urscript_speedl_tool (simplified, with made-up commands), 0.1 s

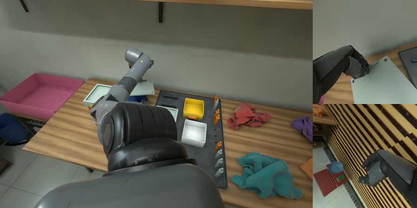R 420 413 -579, -1 100 3, 97 0 23, 28, tips 17 24 124, 25 69 125, 6 68 125, -13 41 67. L -104 563 774, 1 100 -9, 12 -10 -99, 0, tips 16 -38 124, 24 -54 125, 6 -54 124, -14 -43 57. Base. Head 80 45. Camera 705, 0 71 70, 100 0 0

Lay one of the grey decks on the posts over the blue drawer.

right: speedl(in_tool([0.000, 0.000, 0.000, 0.00, 0.00, 0.00]), a=5)
right: rq_move(182)
right: set_thumb([0.000, 0.000, 0.000])
right: set_index([0.000, 0.000, 0.000])
right: set_middle([0.000, 0.000, 0.000])
right: set_ring([0.000, 0.000, 0.000])
left: speedl(in_tool([-0.092, -0.040, 0.013, -0.01, -0.06, 0.67]), a=5)
left: rq_move(255)
left: set_thumb([0.000, 0.000, 0.000])
left: set_index([0.000, 0.000, 0.000])
left: set_middle([0.000, 0.000, 0.000])
left: set_ring([0.000, 0.000, 0.000])
set_base([0.000, 0.000, 0.00])
set_head([0.00, 0.00])
